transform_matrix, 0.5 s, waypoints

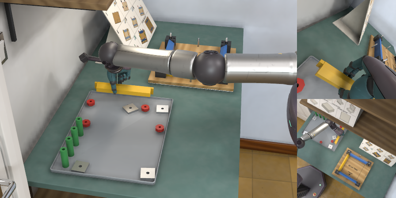R 754 -166 863, 0 0 -100, 2 -100 0, 21, tips 15 29 124, 23 65 125, 6 65 125, -10 40 61, -21 39 55. Base. Camera 391 1155 1755, 15 -81 -57, -98 -18 0
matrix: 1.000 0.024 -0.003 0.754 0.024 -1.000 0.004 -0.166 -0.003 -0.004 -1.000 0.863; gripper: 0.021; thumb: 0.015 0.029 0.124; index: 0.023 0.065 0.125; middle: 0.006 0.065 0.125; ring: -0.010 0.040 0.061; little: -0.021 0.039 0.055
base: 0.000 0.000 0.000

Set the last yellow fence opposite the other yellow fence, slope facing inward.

matrix: 1.000 0.015 -0.002 0.714 0.015 -1.000 0.004 -0.237 -0.002 -0.004 -1.000 0.942; gripper: 0.007; thumb: 0.018 0.056 0.114; index: 0.022 0.050 0.121; middle: 0.006 0.052 0.119; ring: -0.010 0.041 0.057; little: -0.021 0.040 0.053
